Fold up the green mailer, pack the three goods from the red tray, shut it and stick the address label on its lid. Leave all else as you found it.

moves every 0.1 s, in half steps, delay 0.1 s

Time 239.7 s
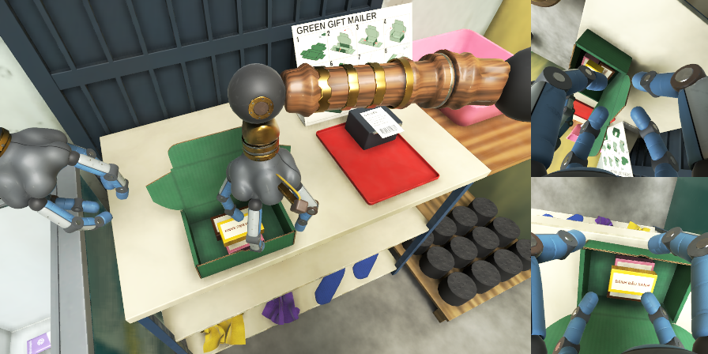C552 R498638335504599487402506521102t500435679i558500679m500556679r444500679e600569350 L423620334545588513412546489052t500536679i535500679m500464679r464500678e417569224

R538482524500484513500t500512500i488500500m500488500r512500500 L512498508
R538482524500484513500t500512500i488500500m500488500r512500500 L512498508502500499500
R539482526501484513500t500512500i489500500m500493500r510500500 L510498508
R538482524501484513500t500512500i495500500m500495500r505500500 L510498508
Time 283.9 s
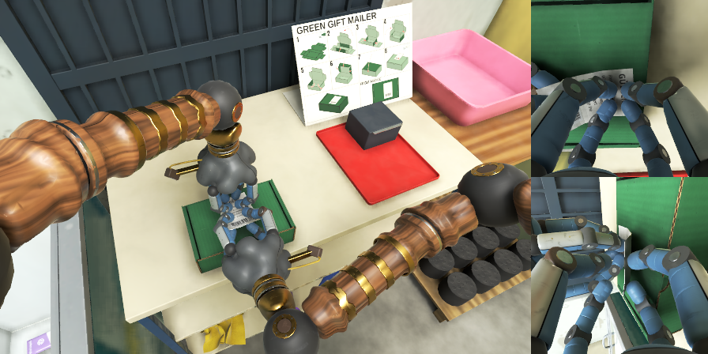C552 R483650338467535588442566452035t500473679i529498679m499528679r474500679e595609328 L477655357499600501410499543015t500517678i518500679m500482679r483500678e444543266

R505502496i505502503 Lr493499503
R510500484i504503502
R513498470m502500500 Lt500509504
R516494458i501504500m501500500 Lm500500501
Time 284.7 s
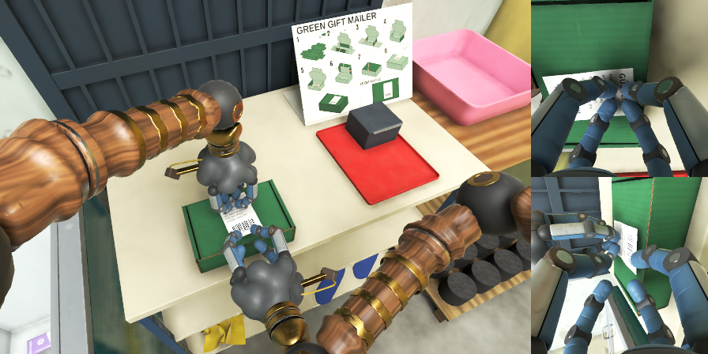C552 R489647325467535588442566452034t500473679i531501680m501527679r473500679e594612325 L477655357499600500410499543015t500518679i518500679m500483679r483500679e445543266

R568474513487500495500 L501490493r492499503
R574474523484500494500 L504488485m500500499r494499502
R575474525484502494500 L508488479t500499500r500500499
R571474529486502493500 L510496478t500494497r505500497e497492497
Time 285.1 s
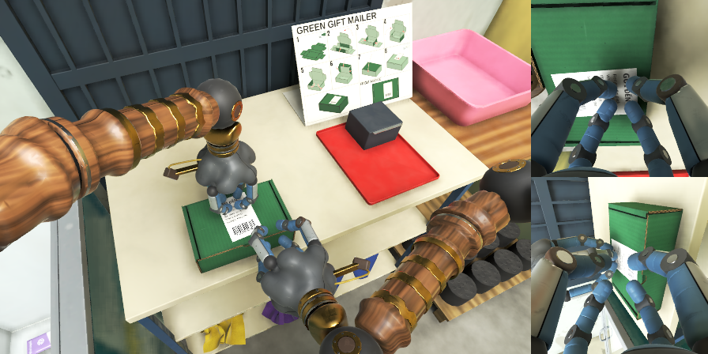C552 R503643327468545583445563445034t500473679i527500679m500527679r473500679e606610330 L477653355499600500410500543024t500526682i518500679m500482679r475499682e443542265

R568476532486502493500 L505508482t500493497r506501497
R568478537484502494500 L502520490
R567480540484500494500 L501520497t500497499
R565480540484500494500 L501514497r501500500
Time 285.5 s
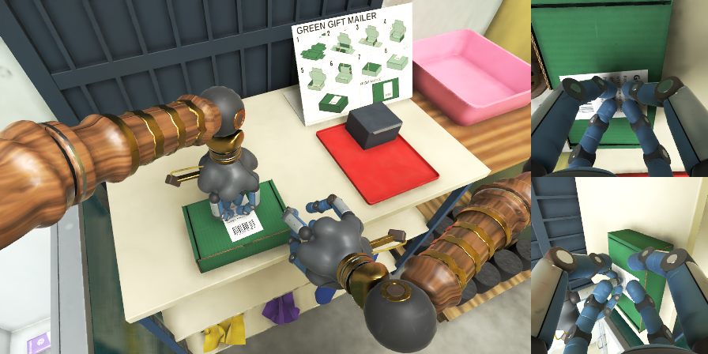C552 R519638334471556578447558438034t500473679i527500679m500527679r473500679e624605334 L478655353499600500410499543016t500518679i518500679m500482679r482500679e442541264

R565480540484502494500 L503506492
R564480539485502492500 L507490481
R551484529489500494500 L509482476
R526490512495500498500 L509488476
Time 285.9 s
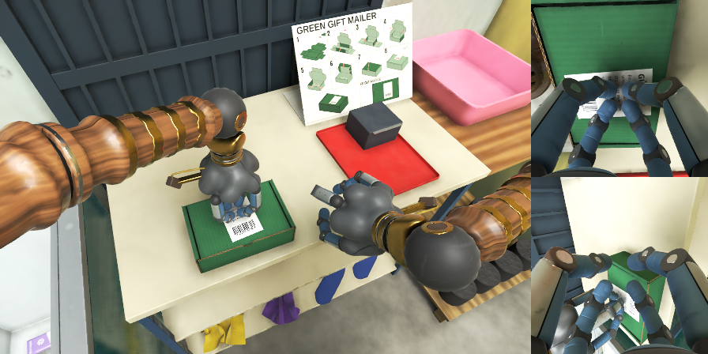C552 R533634343474566571450553432034t500473679i527500679m500527679r473500679e644598335 L479654351499600500410499543016t500518679i518500679m500482679r482500679e441540264

R506496499 L506504480
L499520489e503514503
L498522496e507516506
L501512497e508512507
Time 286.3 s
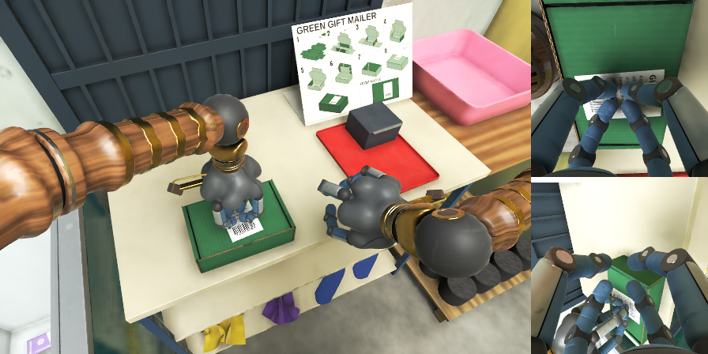C552 R535634344474567570450552431034t500473679i527500679m500527679r473500679e648597335 L480655348499600500410499543014t500516678i518500679m500482679r483499678e440540262

L503504492t500502501r499501501
L506488484
L507480477t500502501r499500501
L505486478
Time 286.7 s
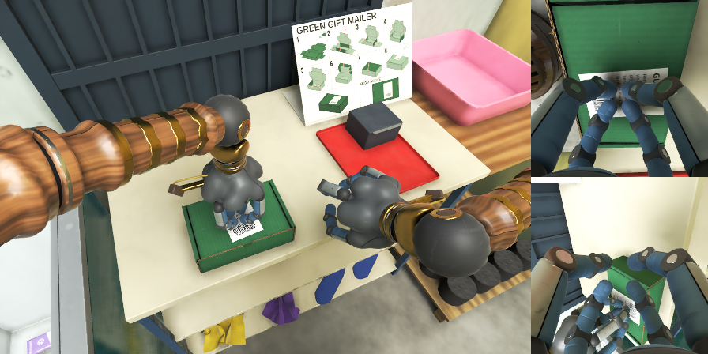C552 R535634344474567570450552431034t500473679i527500679m500527679r473500679e648596335 L481654346499600500410500543016t500518679i518500679m500482679r482500679e439539262

L505504482t500500499
L504520489t500499499
L500522496t500499500
L499512498
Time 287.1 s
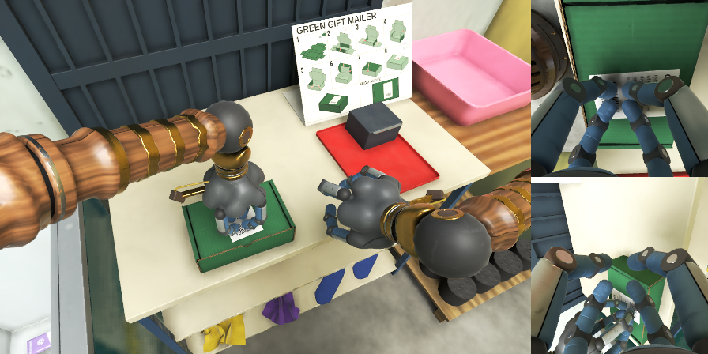C552 R535634344474567570450552431034t500473679i527500679m500527679r473500679e648596335 L482655344500600500410500543016t500517678i518500679m500482679r483500678e438539260

L500502491t500501501e503500505
L503486483e500486500
L506480480
L506488480
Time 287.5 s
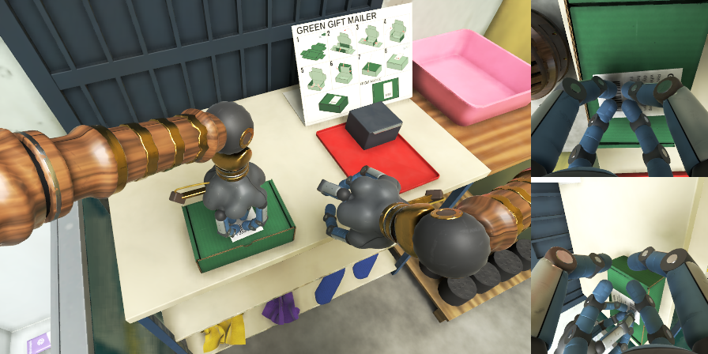C552 R535634344474567570450552431034t500473679i527500679m500527679r473500679e648597335 L482654342499600500410499543016t500518679i518500679m500482679r482500679e437537260

L504504480
L501518488
L501522497
hold
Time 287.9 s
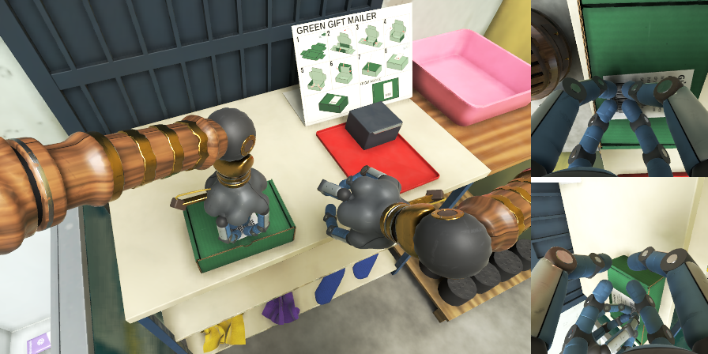C552 R535634344474567570450552431034t500473679i527500679m500527679r473500679e648597335 L483655340500600500410500543015t500517679i518500679m500482679r483500679e436537259

hold
L500506496
L500502496t500502501
L500500496r497500501
L500496496
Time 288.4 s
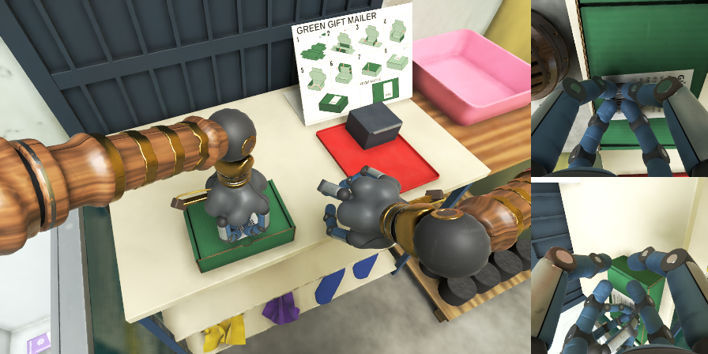C552 R535634344474567570450552431034t500473679i527500679m500527679r473500679e648597335 L483655340499600500410499543015t500517678i518500679m500482679r484500678e436537259

L500494496t500502501
L501488497
L501482497r501500500
L501484497t500499500
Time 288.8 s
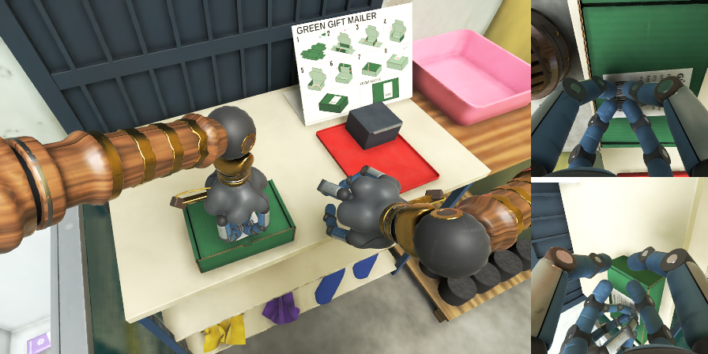C552 R535634344474567570450552431034t500473679i527500679m500527679r473500679e648597335 L483654339500600500410500543016t500518679i518500679m500482679r481500679e436537259

hold
hold
L499498498
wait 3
R498498496 L498498496
hold
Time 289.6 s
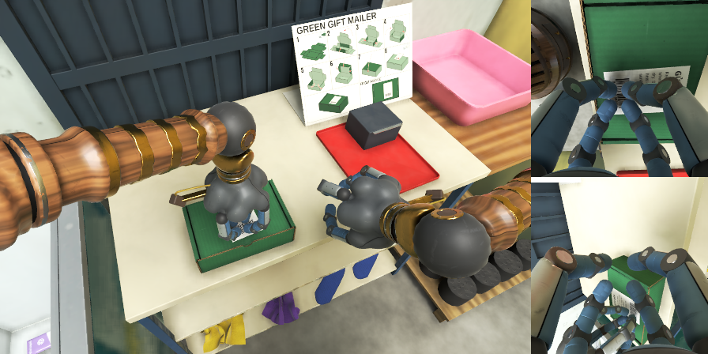C552 R535634344474567570450552431034t500473679i527500679m500527679r473500679e648597335 L483652339500600500410500543016t500517679i518500679m500482679r482500679e436536258

R498500496
hold
hold
Rt500498500i502500499m500502500r498500500 L496468491t500502500i502500500m500498500r498500500e495480494
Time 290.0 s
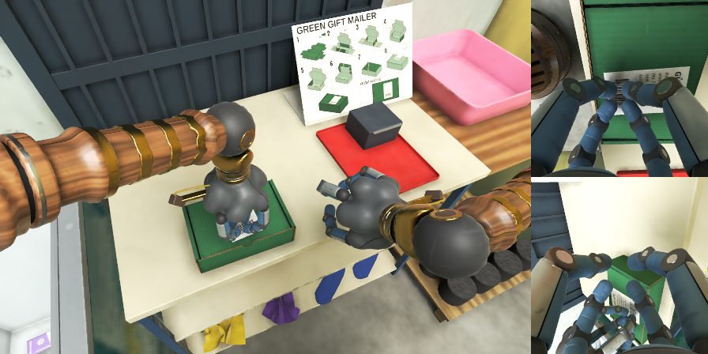C552 R535634344474567570450552431034t500473679i527500679m500527679r473500679e648597335 L483652339500600500410500543016t500517679i518500679m500482679r482500679e435536258

Rt500492500i507500499m500508500r492500500 L488440484t500508500i508500500m500492500r492500500e489458485
Rt500487500i513500500m500513500r487500500 L473434475t500513500i513500500m500487500r487500500
Rt500483500i517500500m500517500r483500500 L463446467t500517500i517500500m500483500r483500500
Rt500484500i517500500m500517500r483500500 L453454465t500518500i519500500m500481501r481500500
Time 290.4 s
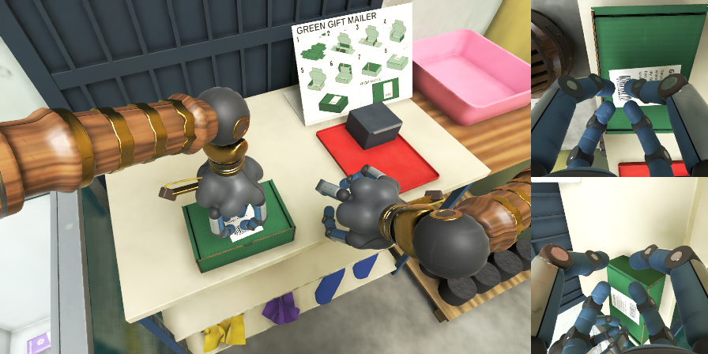C552 R535634344474567570450552431047t500466679i532500678m500533678r468500679e648597335 L480643336499600500410499543028t500524679i523500678m500477678r477500679e432528254

Ri512500500 L447462463t500515500i516500500m500484501r483500500e468476455
R499498498r493500500 L444472460r489500500e471478456
L442478461e473480455
L442480461
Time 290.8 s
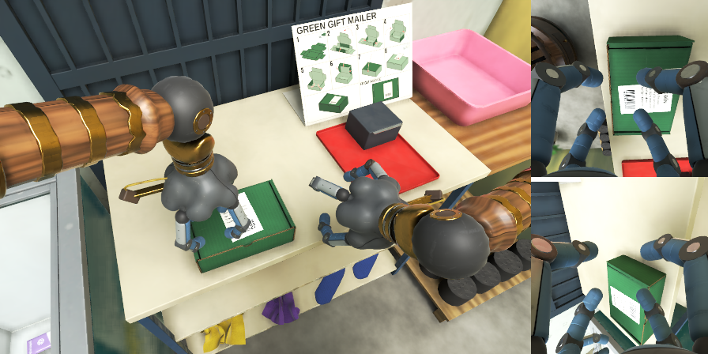C552 R534634344474567570450552431078t500451679i549500679m500549679r452500679e648596335 L468634329499600500410499543066t500543679i542500678m500458679r457500679e425521243

L440478462
L441480459e476488454
L445482462e480486456
L467488476
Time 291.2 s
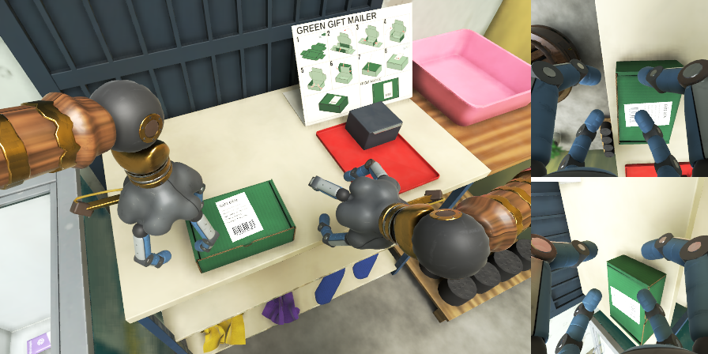C552 R534634344474567570450552431079t500450679i549500679m500549679r451500679e648597335 L455630320500600500410500543069t500545679i544500679m500456679r455500679e418517231

hold
hold
hold
hold
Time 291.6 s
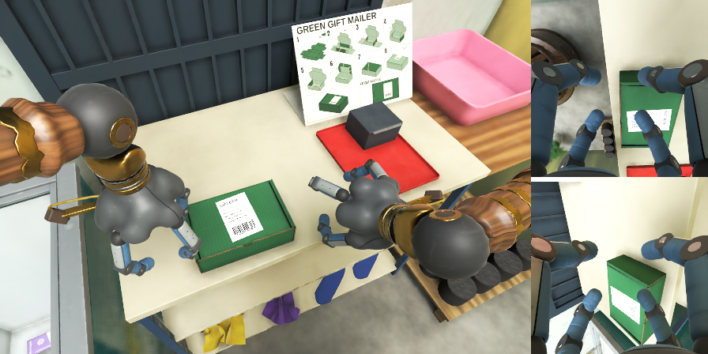C552 R534634344474567570450553431079t500450679i549500679m500549679r451500679e648597335 L451629317500600500410500543069t500545679i544500679m500456679r455500679e417516228

hold
hold
hold
hold
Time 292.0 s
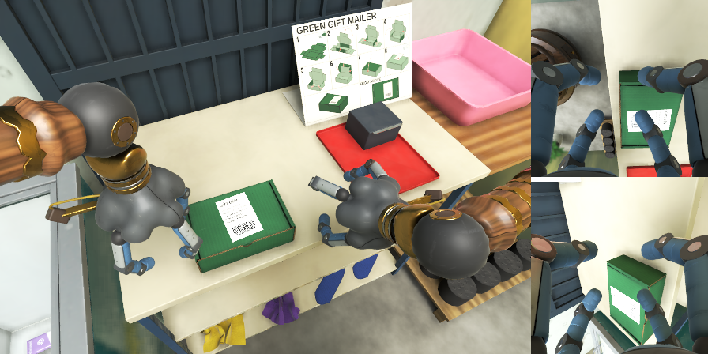C552 R534634344474567570450553431079t500450679i549500679m500549679r451500679e648597335 L451628317500600500410500543069t500545679i544500679m500456679r455500679e417516228

hold
hold
hold
hold
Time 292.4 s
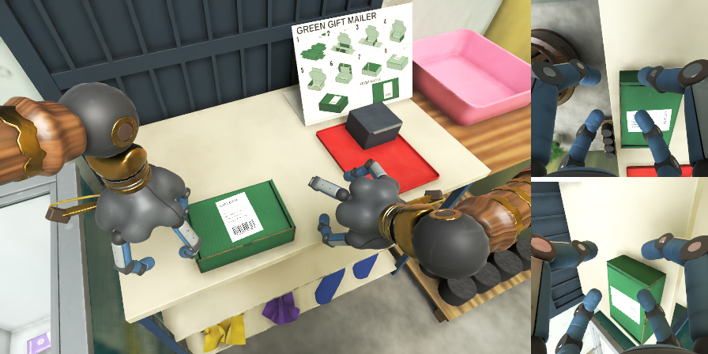C552 R534634344474567570450553431079t500450679i549500679m500550679r451500679e648597335 L451629317500600500410500543069t500545679i544500679m500456679r455500679e417516228

done
